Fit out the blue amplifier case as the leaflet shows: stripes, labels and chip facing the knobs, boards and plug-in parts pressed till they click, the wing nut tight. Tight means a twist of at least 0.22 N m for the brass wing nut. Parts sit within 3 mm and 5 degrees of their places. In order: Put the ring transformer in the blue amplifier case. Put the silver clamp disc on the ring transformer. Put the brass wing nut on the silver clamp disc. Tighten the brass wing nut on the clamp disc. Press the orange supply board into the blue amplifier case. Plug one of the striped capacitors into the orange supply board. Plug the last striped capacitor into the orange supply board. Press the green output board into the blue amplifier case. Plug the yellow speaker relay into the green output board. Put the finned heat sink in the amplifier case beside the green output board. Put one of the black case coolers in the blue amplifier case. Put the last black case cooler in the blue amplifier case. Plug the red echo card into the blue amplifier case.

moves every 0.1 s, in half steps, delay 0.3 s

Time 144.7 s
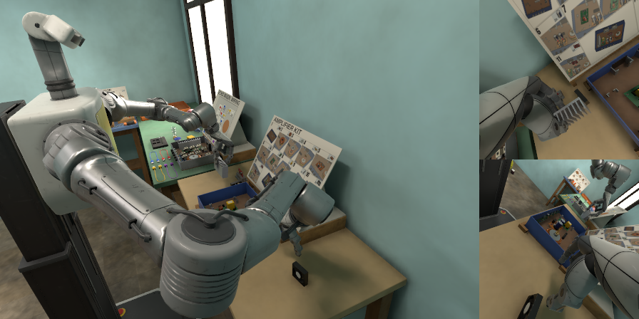C527 R523649399511599507448500586048t511506634i516595635m507547580r489543571e482569312 L466639520471595491410469468020t516468633i526431635m507431635r489453560e389588574

R500502496 L502498413498602499500t501472489
L499500416497602501500t501472490
L499510425497592501500t501472490
L500526439496574500500t501472490
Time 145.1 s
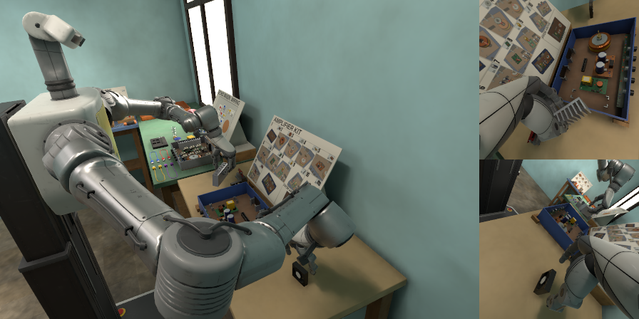C527 R529655389511599508446499584048t511506634i516595635m507547580r489543571e480571311 L468639502472595514413469538020t516468633i526432635m507431635r489453560e400587571

L499546459497548501500t501472490
L499562481498522499500t501472490
L497556496t501472489
L496528500t501472489
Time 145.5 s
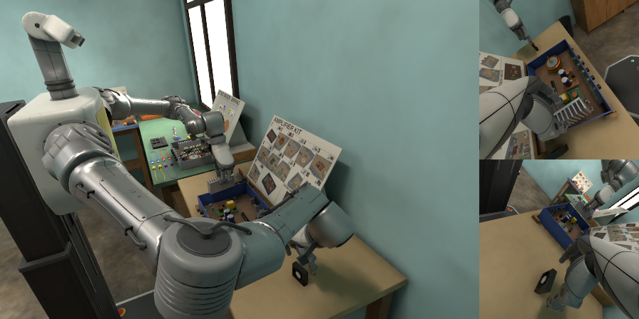C527 R529655389511599508446499584048t511506634i516595635m507547580r489543571e480571311 L468642487485595528455469583020t516468634i526432635m507431635r489453560e412586565

Lt501472489
R497498501 Lt501472490
Lt501472490
Lt501472490
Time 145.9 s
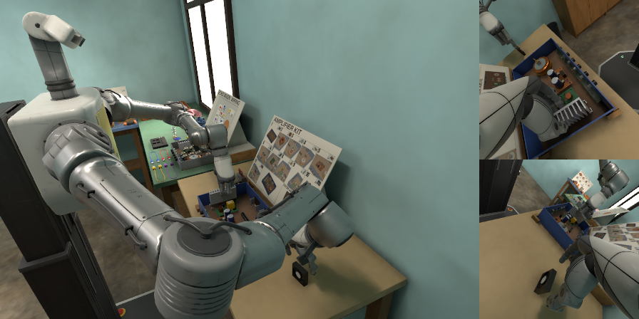C527 R529655389511599508446500584048t511506634i516595635m507547580r489543571e480571311 L469653485488595529463469588020t516468633i526432635m507431635r489453560e413592562

Lt501472490
R495496504 L495498504t501472490
Lt501472490
Lt501472490
R497498501 Lt501472490
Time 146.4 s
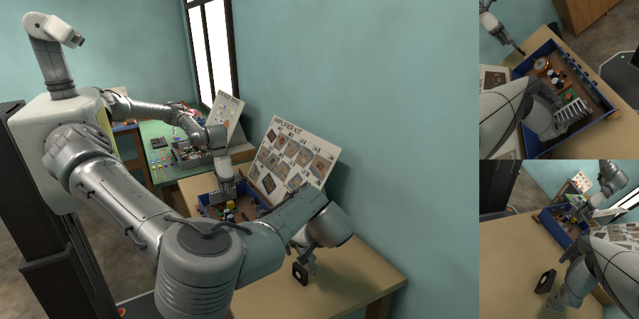C527 R529655389511599508446500584048t511506634i516595635m507547580r489543571e480571311 L468653485488595528463469588020t516468634i526432635m507431635r489453560e413592562

Lt501472490
L497498501498500499500t500472490
L497502501489498494500t500472490
L496508503481496490500t500472490
L495516504484498492500t500472490
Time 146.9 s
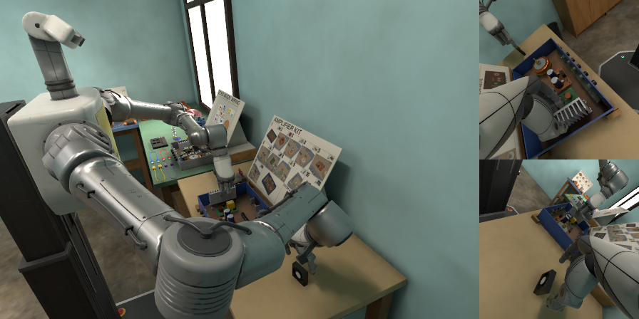C527 R528655390511599508446500584048t511506634i516595635m507547580r489543571e481571311 L468653485488595528463469588020t516468634i526432635m507431635r489453560e412592562

L496524503t500472490
L498524499t500472490
L498516499t500472490
L498506499t500472490
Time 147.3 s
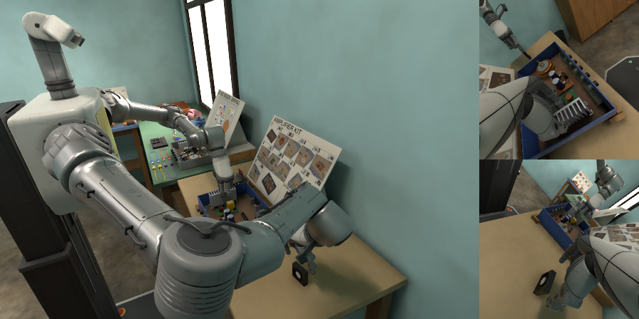C527 R528655390511599508446500584048t511506634i516595635m507547580r489543571e481571311 L468656485493598519460480590021t516468634i526432635m507431635r489453560e406595564

L497500501t500472490
Lt500472489
Lt500472489
R497502501t500502500i500496500 L497500501t500478493i498512496m499511495
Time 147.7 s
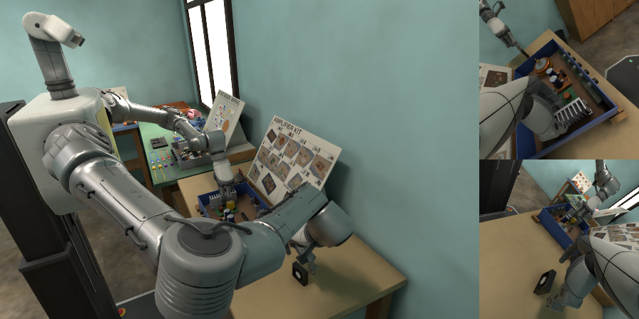C527 R528655390511599508446500584048t511506634i516595635m507547580r489543571e481571311 L468659485493598519460480590020t515468634i526432635m507432635r489453560e405597564

R497518501t501505500i500493500 Lt500493499i499504499m500504499
R497534501499502497500 L497498501t500501500i500499500m500499500
R499534502t501505500i500494500
R499520502t501504500i500494500 Li500499500m500499500
R497508501500500500500t501504500 L497496501t500500499i500499500m500499500
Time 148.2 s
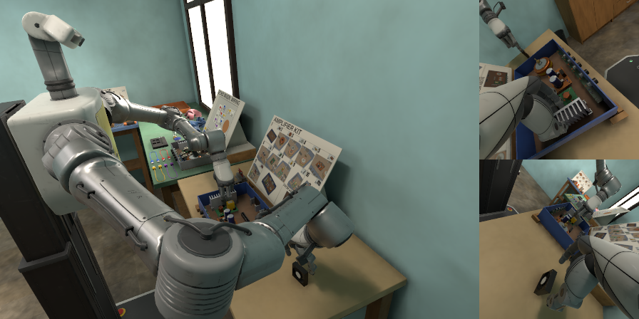C527 R528656390511599508446500584045t512508634i516591635m507547580r489543571e481572312 L468659485493598518460480590021t515469634i526432635m507431635r489453560e405597564

Ri500496500 L497492501t500502500i500498500m500497500
Rt501502500i500496500 L498484499i500498500m500497500
Ri500496500 L499472502500502500500
Rt501503500i500496500 L502456514499514497500i500499500r500501503
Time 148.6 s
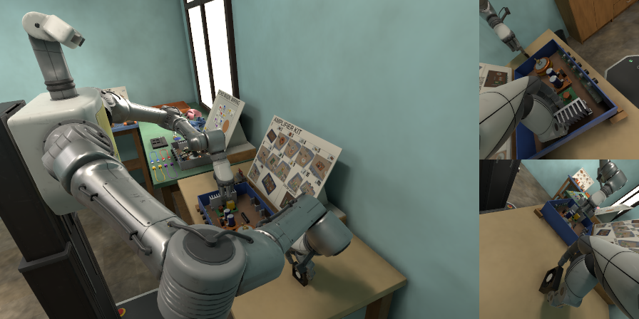C527 R528662390512599507447500585035t513514634i516584635m507547580r489543571e481576313 L468659485493598519460480590025t515471634i526430636m507430635r489453560e405597564

Ri500496500 L506448528497530494500t500499500i500499500r500501506
Rt500502500i500498500 L510462546492560489500r500501506
Rt500510500i501491499m500500498r500500498 L516484560490586485500r500501506
Rt501517498i502484497m500500496r500500497 L520496569485598485500r500501505
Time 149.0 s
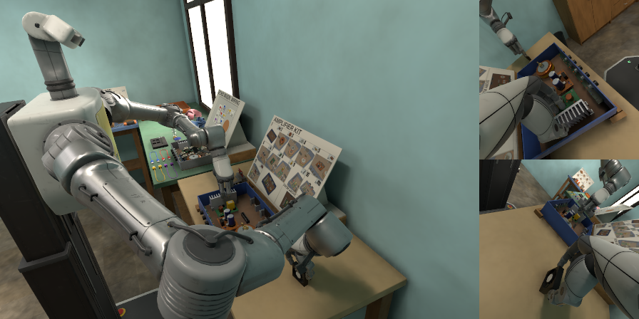C527 R528662390512599507447500585032t513516634i516580635m507547580r489543571e481576313 L469653486494598519464481591029t515473634i526428636m507427635r489454561e406593565

Rt501520497i502481496r500500497 L523498573482602486500r500502504
R498488499t501521496i502479495m500500497r500500497e505490503 L524496576481602490500
R498476499t501521496m500500497r500500497 L525498574480600494500
R497448501t501521496m500500497r500500497 L523504564481590497500
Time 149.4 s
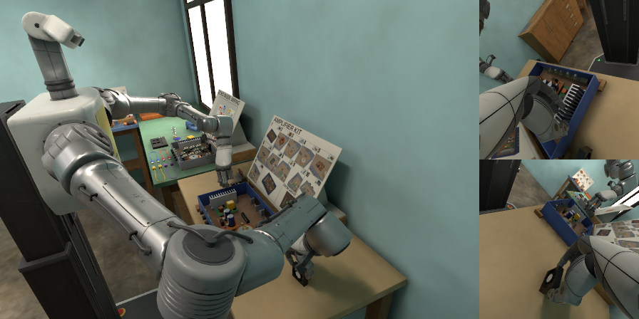C527 R528662390512599507447500585029t513517634i517579635m507547578r489543570e481576313 L473649497512599510516488598029t515472634i526427636m507427635r489455569e406582569

R496424503t501521496m500500497r500500497 L518508552485572499500
R494414512t501521496m500500497r500501497 L508506531493542501500
R489420530500502500500t501521496m500500497r500501497 L501502512500516500500
R479448561500504500500t501521496m500500497 L499500502
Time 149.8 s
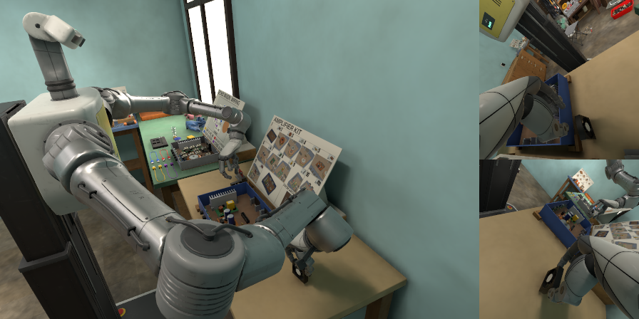C527 R528657390512599507447500585028t513518634i516578635m507547574r489543566e481572311 L478649511516597484576498565029t515472634i526427636m507427635r489457571e414581566

R472474589500506500500t501521496m500501497r500501498e527504530
R467490602499506502500t501521496e535514541
R466494604500506500500t501521496r500501499
R464498603502508501500t501521496r500502499
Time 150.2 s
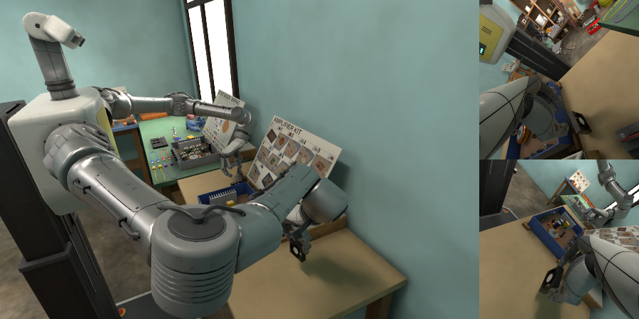C527 R526642396513599507448501585028t513518634i516578635m507547570r489544562e481565311 L480649514513597477587500550029t515472634i526427636m507427635r489457571e418582563

R464498603503508499500t501521496
R464498603503506499500t501521496
R464498603501506498500t501521496
R467498602501508498500t501521496e534528569
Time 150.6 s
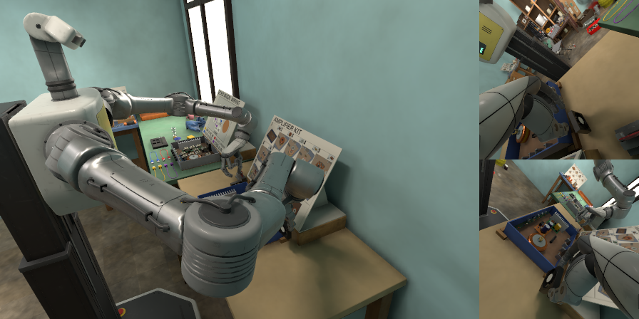C527 R520641418512599506452501588029t513518634i516578635m507548568r489546561e488569320 L480650514513597478587500550029t515472634i526427636m507427635r489457571e418582563

R465500601501508498500t501521496
R465508597503506499500t501521496
R469520585503506499500t501521496
R480542555t501521496
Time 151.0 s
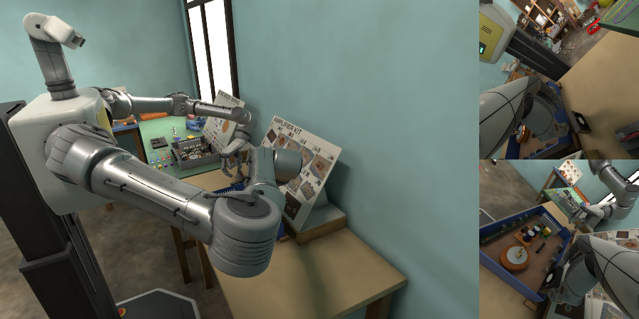C527 R513641440512599505457501590029t513518634i516578635m507548568r489547560e495575333 L480650514513597478587500550029t515472634i526427636m507427635r489457571e418582563

R491556522t501521496
R496542503t501521496
Rt500521496
R499500497t500521496
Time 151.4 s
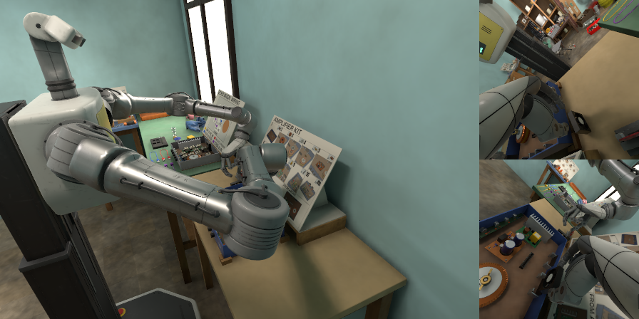C527 R508645457513599505461501592029t513518634i516578635m507548568r489547560e499584347 L480650515513597478587500550029t515472634i526427636m507427635r489457571e418582563

Rt500521496
Rt500521496
Rt500521496
Rt500521496
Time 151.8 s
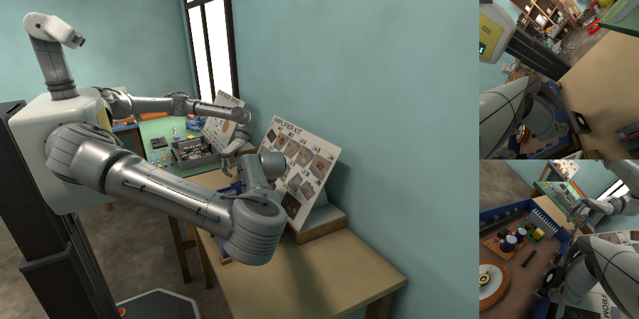C527 R508651458513599505461500592029t513518634i516578635m507548568r489547560e498587347 L480649514513597478587500550029t515472634i526427636m507427635r489457571e418582563

R499500497t500521496 L499500497
Rt500521496
Rt500521496 L498498499
Rt500521496
Rt500521496
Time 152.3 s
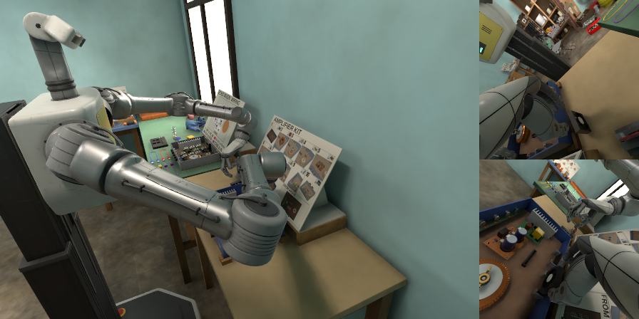C527 R508651457513599505461500592029t513518634i516578635m507548568r489547560e498587347 L480650514513597478587500550029t515472634i526427636m507427635r489457571e418582563

Rt500521496 Lt500501501i500498501m500501500
Rt500521496 Lt498509502i498488502m499509494
Rt500521496 Lt496522502i497475502m498521476
Rt500521496 Lt495532499i494470499m499522460
Rt500521496 Lt495529497i494474496m502513458
Rt500521496 Li494485496
Rt499521496 Lm500503489
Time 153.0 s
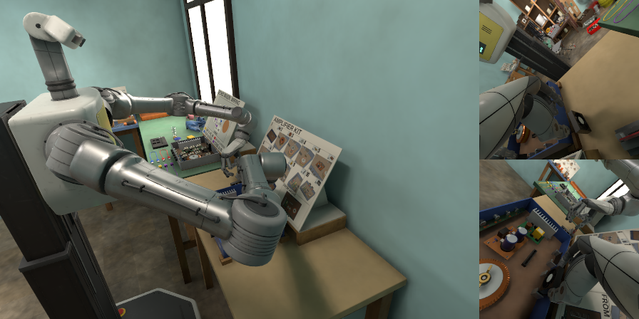C527 R508651457513599505461500592029t513518634i516578635m507548568r489547560e498587347 L480650514513597478587500550039t513481636i524414638m504438626r489457571e418582563

Rt499521496 Lm500502494
Rt499521496
Rt499521496 Lt500497501i499505502
R500498500t499521496 Lt501493501i500510502
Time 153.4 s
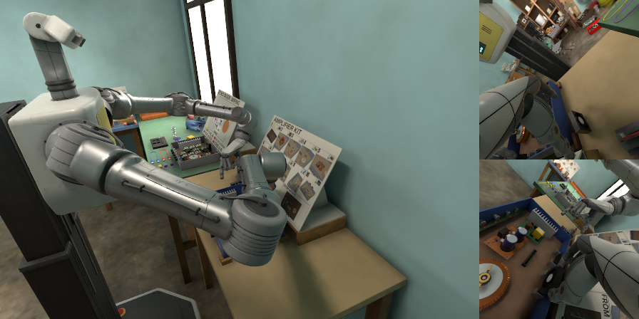C527 R508651457513599505461500592029t513518634i516578635m507548568r489547560e498587347 L480650514513597478587500550074t509510633i517388634m506452585r489457571e418582563

R504500502t499521496 Lt502491501i500513501
R504508502499502502500t499521496 Lt502490500
R501514503t499521496 Lt502491499i500504498
R499520502500500500500t499521496 Lt501497500i500499499
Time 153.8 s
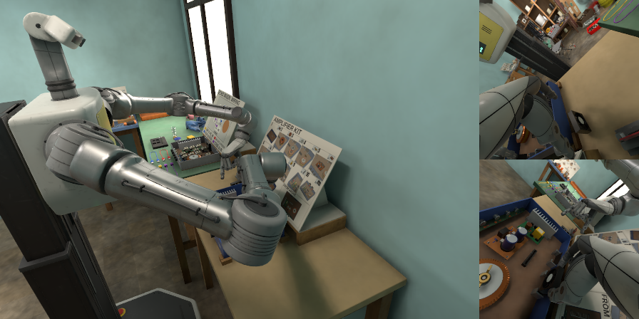C527 R508651457513599505461500592029t513518634i516578635m507548568r489547560e498587347 L480650514513597478587500550068t509507634i516392636m506453581r489457571e418582563

R498522499t499521496 Lt501497500i500502500
R496524498t499521496 Lt500496500i500505500
R496524498t499521496 Lt500499500i500501500
R498520499t499521496 Lt500499500i499500500
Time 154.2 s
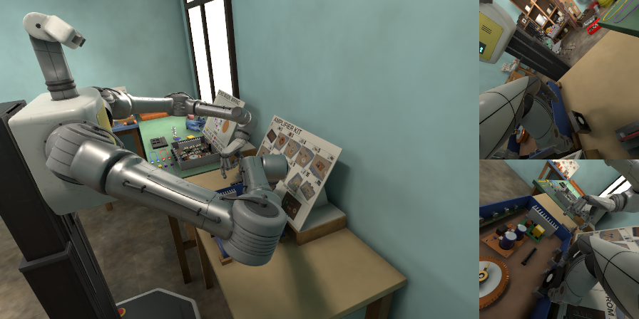C527 R509654458512599505461500592029t513518634i516578635m507548568r489547560e498589349 L480650514513597478587500550052t511496634i516402635m506453580r489457571e418582563

R498514499t499521496 Li500499500
R498506499t499521496i503479495
Rt499521496
Rt499521496
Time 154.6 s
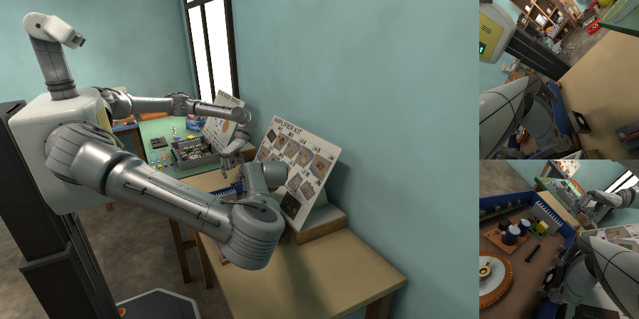C527 R509659458512599505461500592029t513518634i516578635m507548568r489547560e497592349 L480650514513597478587500550049t511494634i516404635m506453580r489457571e418582563

Rt498521496
Rt499518497i502482496 L498500499i500501500
Rt499507499i500492499 L498516499t501496500i500505500
Rt500499500i500501500 L497534501i500505500
R498498499 L497544501t501496500i500505500
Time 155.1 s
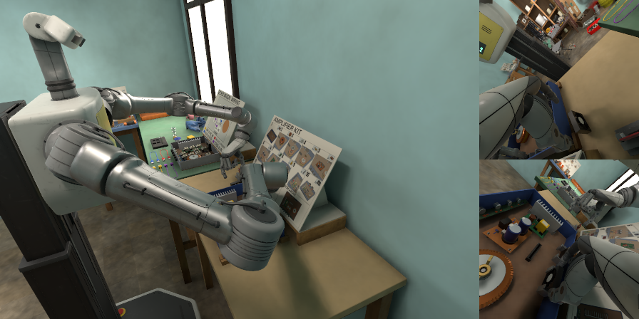C527 R509660458513599505461500592029t513518634i517578635m507548568r489547560e497592349 L480650514513597478587500550049t511494634i516404635m506453580r489457571e418582563

L499544502t501496500i500505500
Rt500499500i500501500 L498536499500502500500t501496500i500505500
Rt500498500i500502500 L498522499i500505500
Rt499494500i500507500m500499502r500499502 L498510499t501497500i500505500
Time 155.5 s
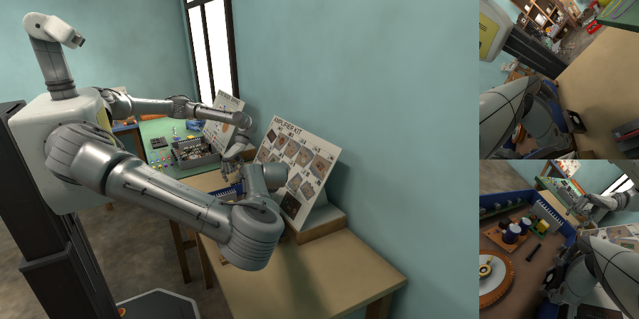C527 R509660458513599505461500592031t513516634i517580635m507548568r489547560e497592349 L480656515513597478587500550043t512490634i517409635m506453580r489457571e418585561

Rt499492500i500509500m500499506r500498506 Li500505500
R497492501t499494500m500498508r500497507 Lt500498500i499505500
R498482499m500499508r500498507 Lt500498500i499505500
R498460490t500498500m500500506r500499505 Lt501497500i500505500
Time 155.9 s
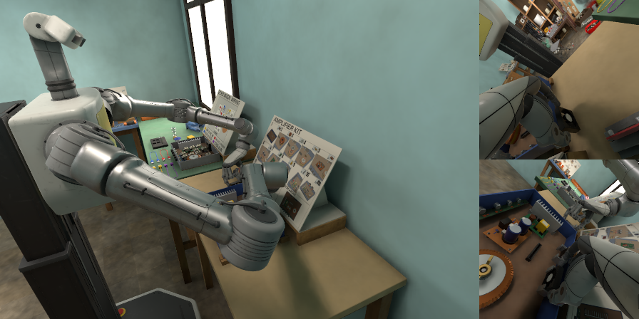C527 R509660458512599505461500592035t513514634i517583635m507548568r489547561e497592349 L480662515512597478587500549035t513486634i517416635m506453580r489457571e419588560

R499440477 Li500505500
R500446448499500502500t500501500r500500502 Li501504499
R500466419497500505500t501503500 Lt500490499i501511498m500499498r500499498
R500482401496500507500t501504500 Lt501482498i502518496m501500496r500500497
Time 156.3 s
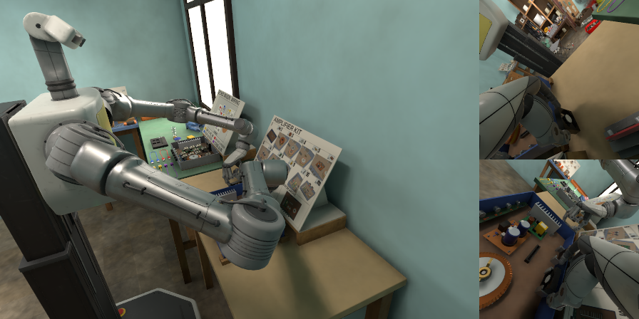C527 R509656457513599505461500592043t512508634i517590635m507546578r489544569e497590348 L480662515512597478587500549031t513484634i516420636m506454580r489457571e419589560

R500488396496500507500 Lt501479497i502519496r500500497
R501490394496500507500e472450429 L498490499t501478496i502520495m500500497r500500497
R500490396496500507500 L498478499t501478496m500500497r500500497
R500488396496500507500 L498452499t501478496m500500497r500500497e503472508
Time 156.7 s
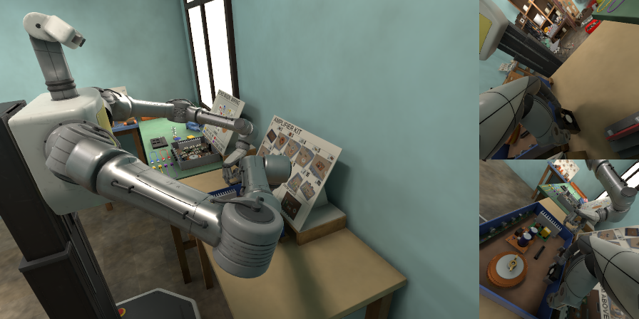C527 R509648442510599504461500592042t512510634i517590635m507547580r489544571e495581335 L480662515512597478587500549030t513484634i516422635m507453578r489456569e419589560

R498490395496500507500 L498428499t502479496m500500497r500499497e502458514
R499490394496500507500 L502416492500492500500t502479496m500500497r500499497
R500490396496500507500 L508422477498482499500t502479496m500500497r500499497
R500490401496500507500 L519444456498454499500t502479496m500500497
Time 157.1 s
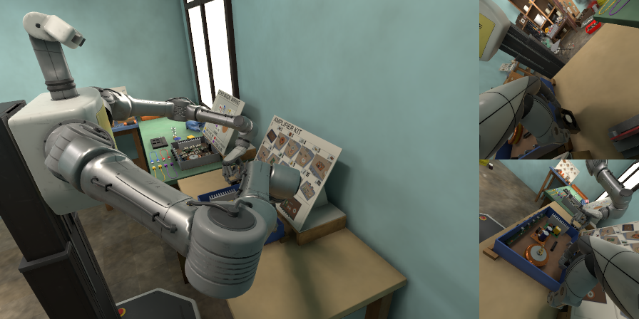C527 R509646421506600502461500592040t512511634i517590635m507547580r489544571e487571319 L480657514513597478587500549029t513483634i516422635m507453574r489457565e418586561

R501494408496500507500 L530472434499424502500t502479496m500499497r500499498e484500510
R500496439 L537490420499406502500t502479496e482506509
R500498475 L541498413498400499500t502479496m500499499r500498499e486510506
L541500413497402496500t502479496m500499499
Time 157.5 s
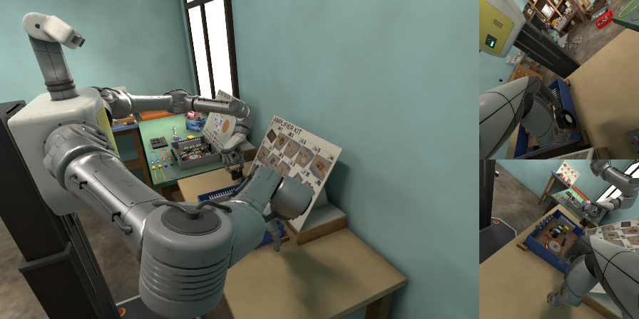C527 R509644399502600501462500592040t512511634i517590635m507547580r489544571e478561307 L482642509517597480578499563029t513483634i516422635m507453570r489455562e417579564

L539500417497408496500t501479496
L535504421497414496500t501479496
L533512425498418495500t501479496e511574465
L522530444497440494500t501479496
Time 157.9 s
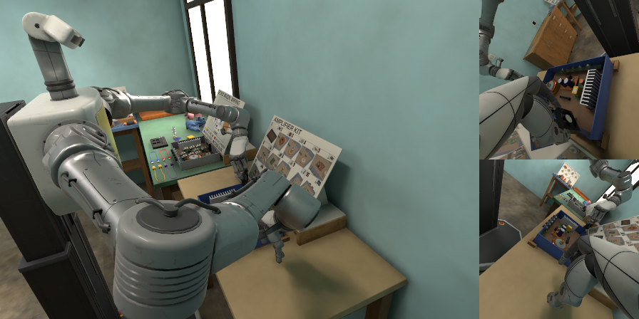C527 R509643391500600500461500592040t512511634i517590635m507547580r489544571e474558304 L492641493524597497519499598029t513483634i516422635m507452568r489453560e415580565

L511554470498470495500t501479496
R497498501 L502552492t501479496
L498528499t501479496
Lt501479496
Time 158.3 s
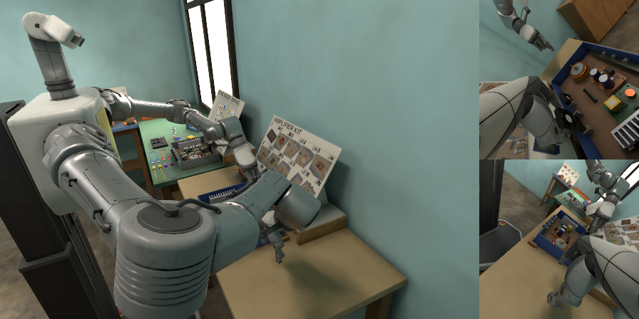C527 R509643391500600500461500592040t512511634i517590635m507547580r489544571e474558304 L499644478523597509464499593030t513483634i516422635m507451568r489453560e418591559

Lt501479496
Lt501479496
Lt501479496
Lt501479496
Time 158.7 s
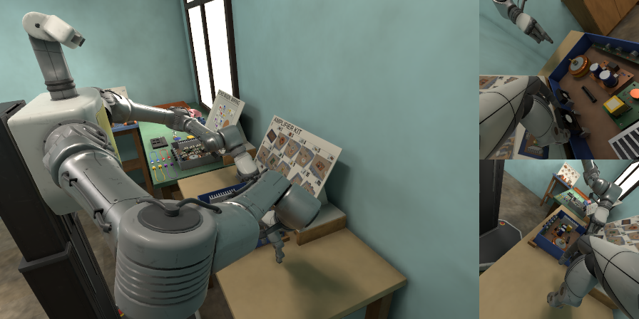C527 R509643391500600500461500592040t512511634i517590635m507547580r489544571e474558304 L499651477523597510461500592030t513483634i516422635m507451568r489453560e417597557

R496498503 Lt501479496
Lt501479496
L496498503t501479496
Lt501479496
Lt501479496
L498500499t501479496
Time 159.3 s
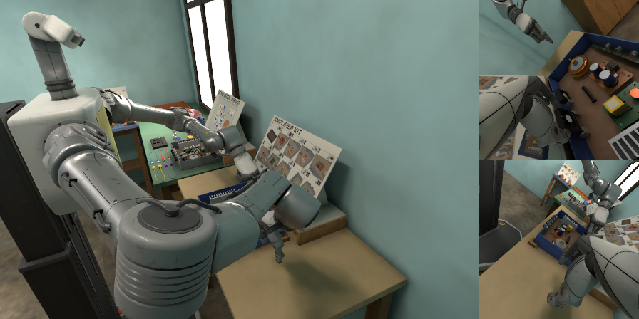C527 R509644391500600500461500592040t512511634i517590635m507547580r489544571e475558304 L499651477524597510461500592030t513483634i516422635m507451568r489453560e417597557

L500506500501500498500t501479496
L500512500t501479496
L500518500t501479496
L500524500t501479496
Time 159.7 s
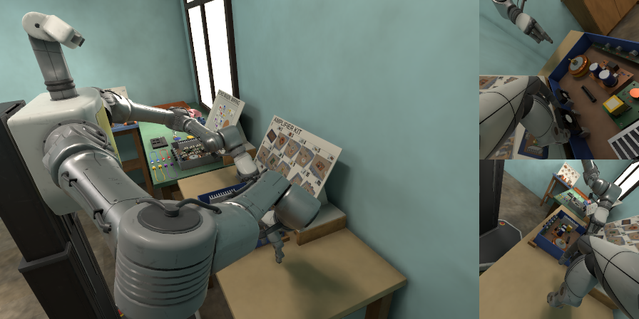C527 R509644391500600500461500592040t512511634i517590635m507547580r489544571e475558304 L499651477524597511461500592030t513483634i516422635m507451568r489453560e417597557

L497528501t501479496
L497528501t501479496
L497522501t501479496
L497514501t501479496
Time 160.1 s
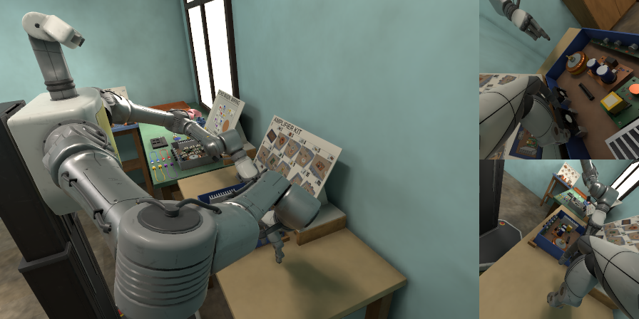C527 R509644391500600500461500592040t512511634i517590635m507547580r489544571e475558304 L500656477524596511461499592030t513483634i516422635m507451568r489453560e416600556

L497506501501500498500t501479496
L497502501t501479496
Lt501479496
Lt501479496
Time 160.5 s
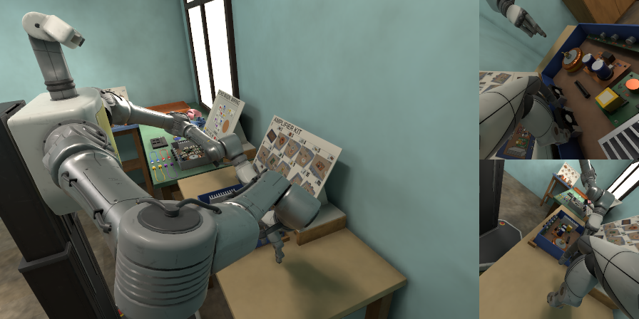C527 R509644391500600500461500592040t512511634i517590635m507547580r489544571e475558304 L500660477524596511461500592030t513483634i516422635m507451568r489453560e416602554

Lt500485498i502514497
Lt500496500i501504500
L497500501t500501500i500499500
hold
Li500499500
Lt500501500
Lt500503500i500497500
Lt499507500i500490500m500501504r500502503
L497496501t499506500i500490500m500502508r500501505
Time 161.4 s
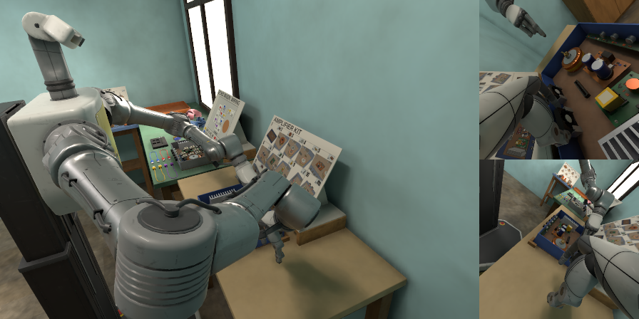C527 R509644391500600500461500592040t512511634i517590635m507547580r489544571e475558304 L500660477525596511461499592033t513485634i516420635m507451568r489453560e415603554

L497490501t499502500m500501509r500501506
L497476501t500499500m500500507r500501506
L497450501t500497500m500500505r500501505
L497434501r500502504
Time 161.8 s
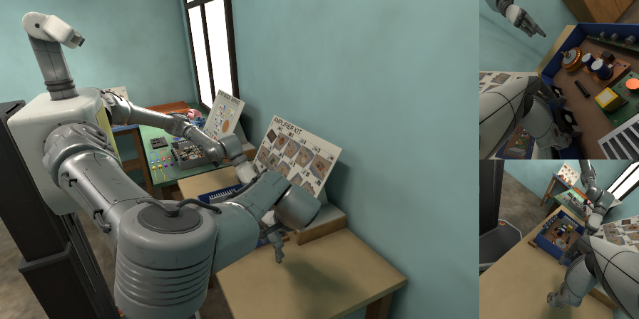C527 R509644391500600500461500592040t512511634i517590635m507547580r489544571e475558304 L500660477525596511461499592043t512491634i516411635m507453573r489455564e415603554

L497452501t500499500
L497482501
hold
hold
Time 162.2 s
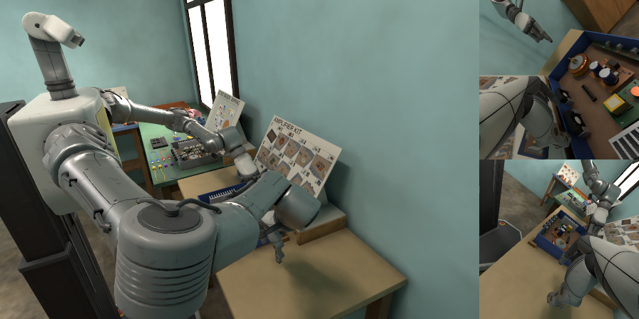C527 R509644391500600500461500592040t512511634i517590635m507547580r489544571e475558304 L500650477525596511461499592041t512488634i516410635m507453580r489456570e417598556

L489498539495472502500i500502500
L477498578488444501500t500497500i500506500
L469498599486432502500t501493500i500509500
L469498599486430502500t501491500i500510500
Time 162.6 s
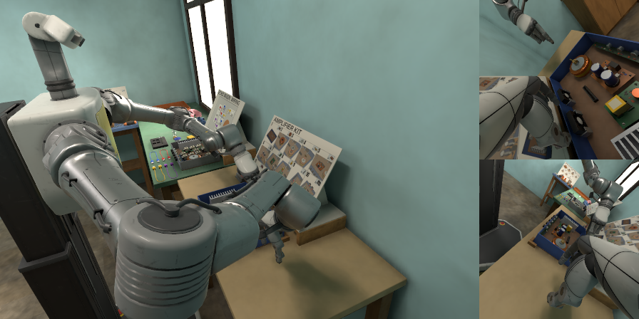C527 R509644391500600500461500592040t512511634i517590635m507547580r489544571e475558304 L500649478524596511459500591041t512488634i516410635m507453580r489457571e417597557

L471500598488430501500t501491500i500510500
L472500596490428502500t501493500i500505500
L472500596488428501500t501493500i500506500
L471500598487428502500t499502500i500502500
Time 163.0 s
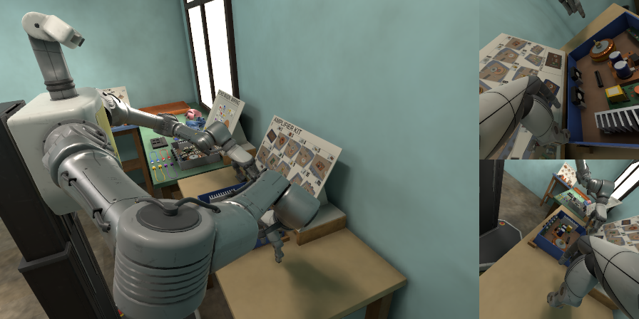C527 R509643391500600500461500592040t512511634i517590635m507547580r489544571e474558304 L494649498517598511421507561028t513481634i516420636m507453580r489457571e400605562

L473500599487424502500t500493498i501513497m500500499r500499499
L476498598487422502500t500499500i500502500m500500501r500500501
L481500596489428499500t501496500i500501500r500500501e473522491
L488504593492440498500t500498501r500500501
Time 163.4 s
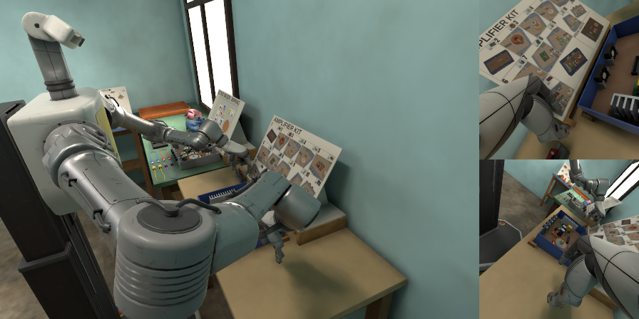C527 R509644391500600500461500592040t512511634i517590635m507547580r489544571e475558304 L488649518509599508401508513021t514476634i516426636m507453580r489457571e385613563

L494522571496456498500t500495499i501506499m500499500
L500536547499470497500t501483496i502518495m500500497r500500497
L501528523501484498500t500499500i500499500m499500500r500500499
Li499492502r500500501
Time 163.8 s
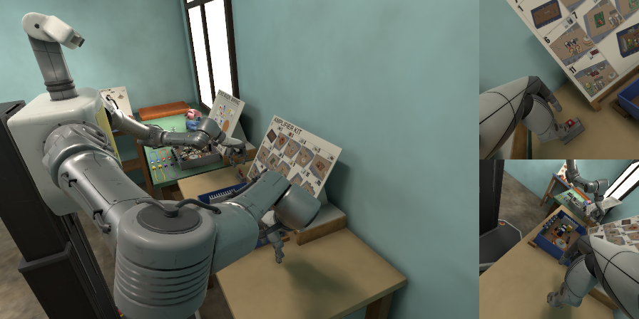C527 R509644391500600500461500592040t512511634i517590635m507547580r489544571e475558304 L485650537507600503407508465014t515472634i516429635m507453581r489457572e378617561

L497500501r500500502
R497498501 Lt499504501r500500501
L498504499t500499500i500501500
L500520500t501495500i500505500
